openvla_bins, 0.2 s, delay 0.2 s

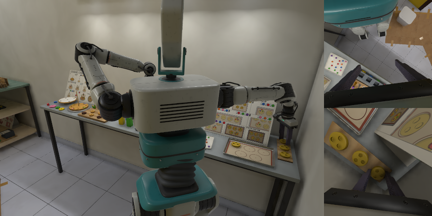R 794 209 1265, 14 91 38, -8 -37 92, 54. L -67 41 1078, -1 93 38, -96 10 -25, 128. Base. Camera 688, 1 -93 -38

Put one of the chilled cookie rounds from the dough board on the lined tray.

126 119 121 128 130 129 101 128 128 128 128 128 128 255 128 128 128
